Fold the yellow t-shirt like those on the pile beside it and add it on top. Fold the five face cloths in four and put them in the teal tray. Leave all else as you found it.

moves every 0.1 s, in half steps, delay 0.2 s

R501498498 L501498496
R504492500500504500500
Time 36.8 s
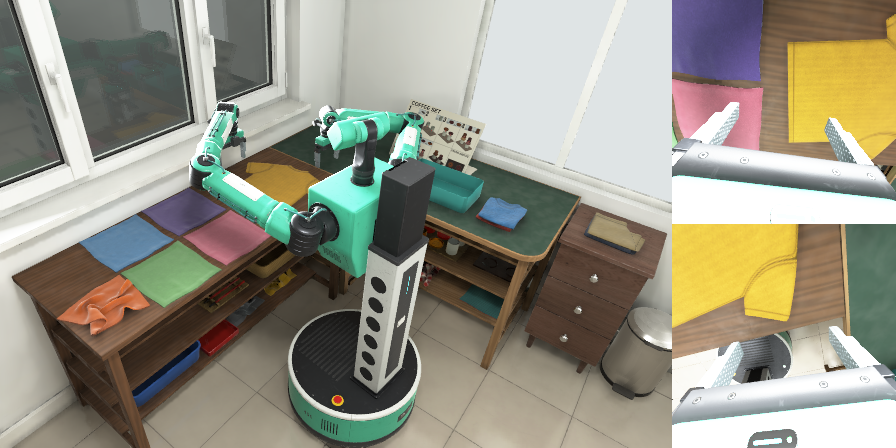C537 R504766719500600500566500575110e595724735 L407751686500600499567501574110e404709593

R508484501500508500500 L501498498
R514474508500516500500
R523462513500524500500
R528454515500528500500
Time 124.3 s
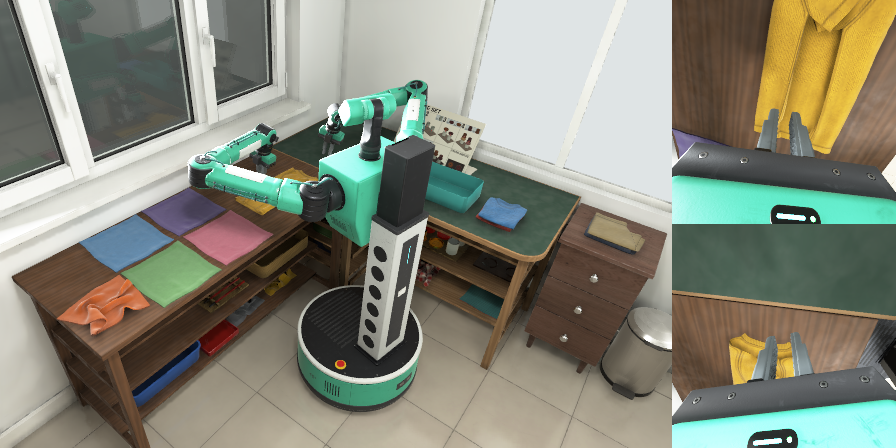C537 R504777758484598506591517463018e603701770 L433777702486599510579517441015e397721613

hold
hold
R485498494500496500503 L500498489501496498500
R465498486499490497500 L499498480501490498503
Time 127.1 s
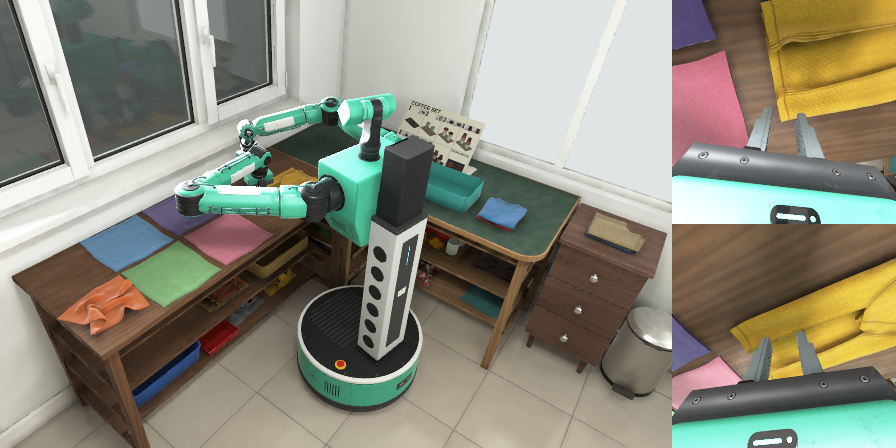C537 R421784703508599491576500565032e505715736 L434786670491599513582500557033e394728582

R471532443498480499500 L506526496501472503500
R475530449500484500500 L503522497502474501500
R483522461500488500500 L503516497500480500500
R491514473499492502500 L503510499500486500500
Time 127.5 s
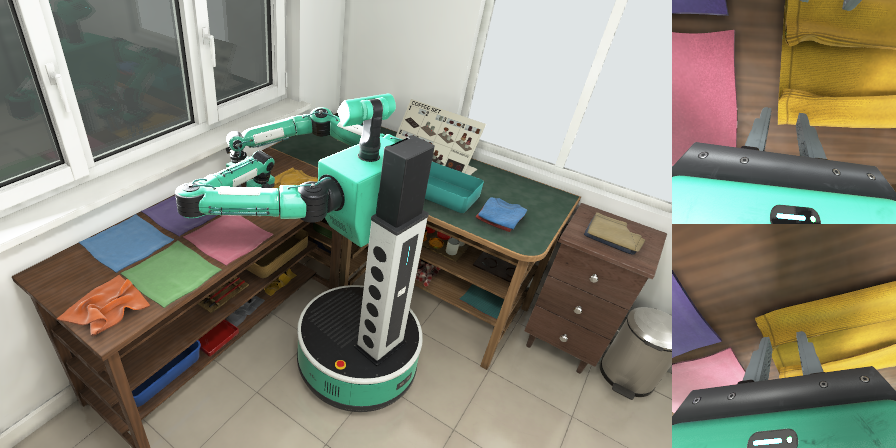C537 R413791691511599491566499575032e496722724 L435792669488599511567500574033e394731583

R496506488499496502500
hold
hold
L503500499
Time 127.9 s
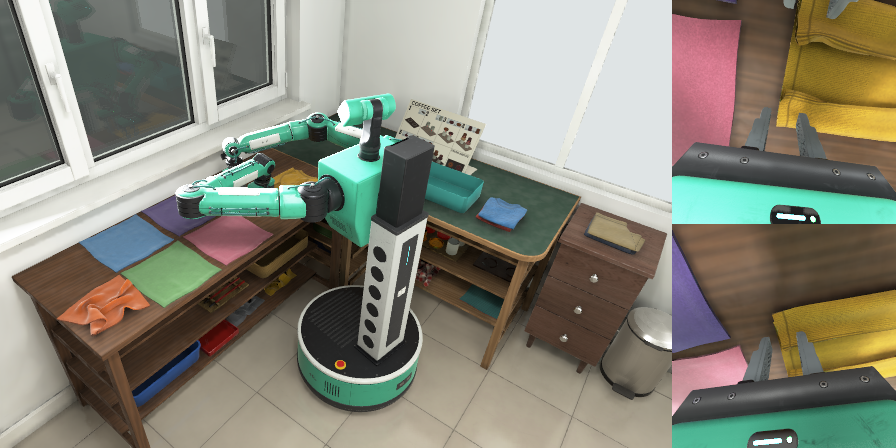C537 R412794688511599491563500578032e494724720 L435793669487599511563500578033e394732584

hold
hold
R506496500 L504498501
hold
L504498501
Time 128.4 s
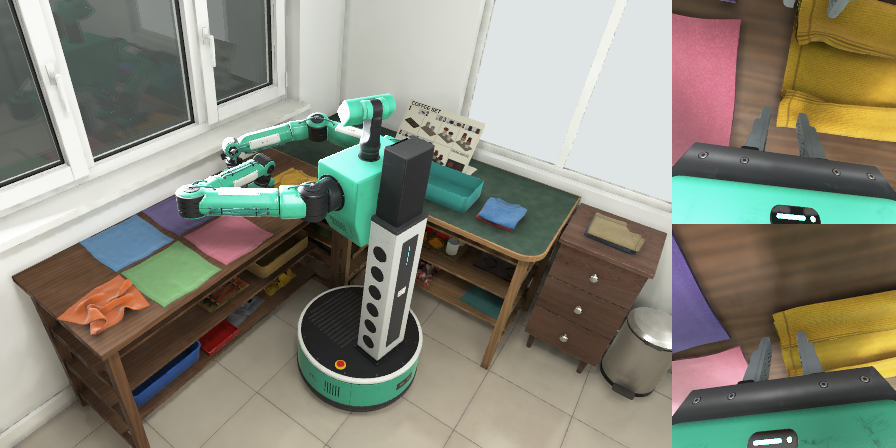C537 R412794688511599491563500578032e495724721 L435794669487599511563500578033e394732584

hold
hold
R502508501503500499500 L503506499
R500516500 L503514499503500499500
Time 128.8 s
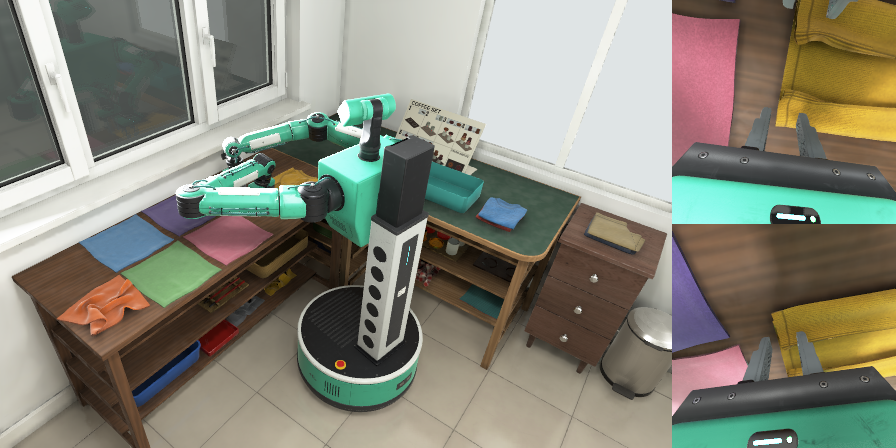C537 R412793688511599491563500578032e495724721 L435794669487599511563500578033e394732584

R499520497503498497500 L503518499503500497500
R499518497503498497500 L503518499504500495500
R499518497503500497500 L500518500
R498516499 L502518501503500497500e501504492
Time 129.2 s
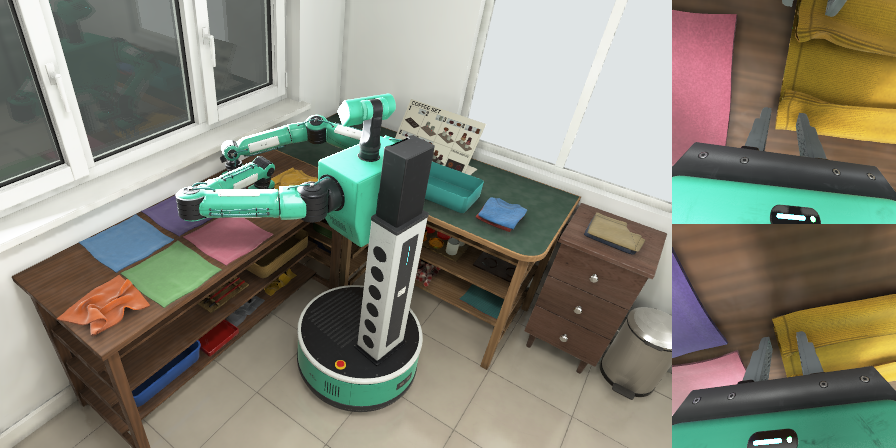C537 R411798687513599494562497578032e493726718 L435798669489599513563497578033e394735582

R500510500503500499500
L503500499
L503498499
hold
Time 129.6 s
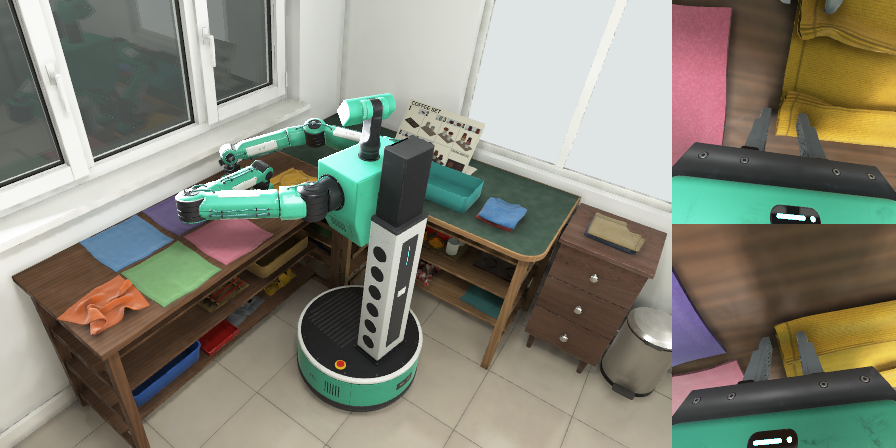C537 R411800687514599495562495578032e492728715 L435800669491599514563495578033e394735581

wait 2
R503498499
R504502500 L503502499
R504504500 L502504501
R503504499 L502504501
R502504501 L502504501
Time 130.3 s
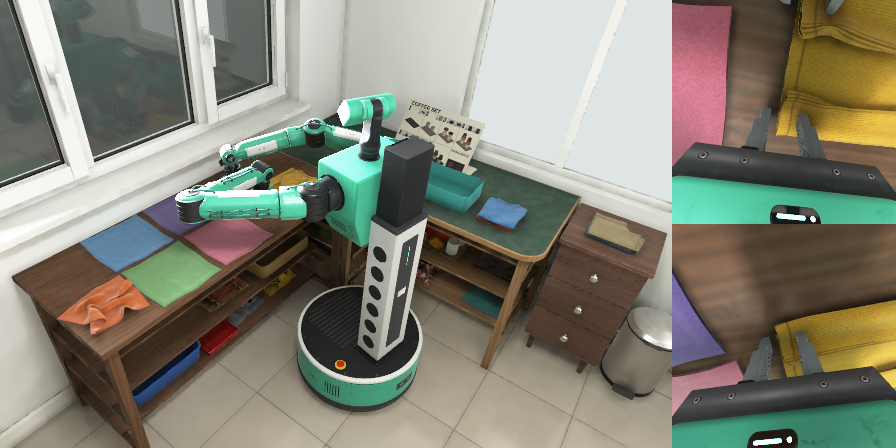C537 R411801687514599495562495578032e492728715 L435801669491599514563495578033e394735581

R502504501 L503504499
R503502499 L503504499
R504504500
L502504501
